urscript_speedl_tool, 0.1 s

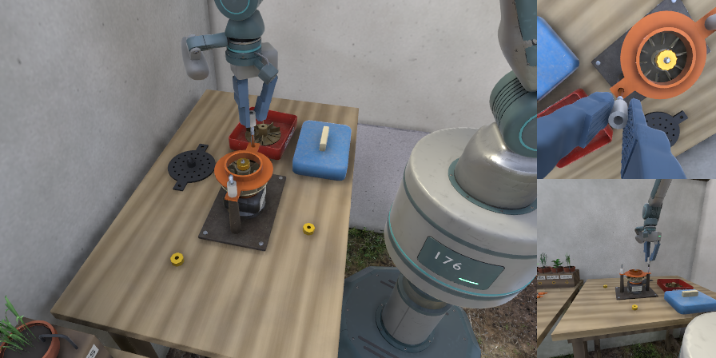R -43 424 626, 1 100 0, -93 0 -38, 15. Base. Camera 620, 0 69 72, 100 0 0

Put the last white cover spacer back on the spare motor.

speedl(in_tool([0.000, -0.003, 0.068, 0.00, 0.00, 0.00]), a=5)
rq_move(255)
set_base([0.000, 0.000, 0.00])
